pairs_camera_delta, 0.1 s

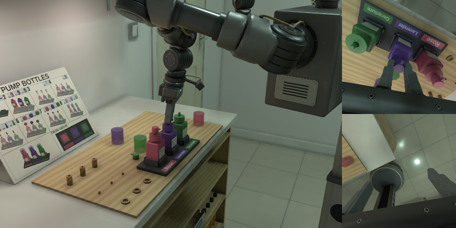R 309 -292 1596, -1 93 36, 63 -27 72, 110. L -7 14 1214, -14 91 39, -25 35 -90, 21. Base. Camera 595, 0 -93 -36

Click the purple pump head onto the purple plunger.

R: position x=-2 y=+0 z=+1 rotation rx=+0.0 ry=+0.0 rz=-0.1 | L: position x=-1 y=+2 z=+0 rotation rx=-0.2 ry=+0.2 rz=-0.5 grip=-11
